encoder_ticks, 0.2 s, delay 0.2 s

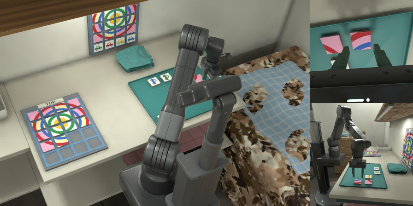R joints 46 54 67 0 59 -133, 433 -478 57, 0 0 -100, -100 5 0, 53. Torso joints 419. Base. Camera -678 526 1473, 57 -37 -74, -47 -88 7
2569,2665,2809,2047,2720,534,53,419,0,0,2048

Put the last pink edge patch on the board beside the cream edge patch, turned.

2573,2684,2802,2046,2706,531,53,419,0,0,2048
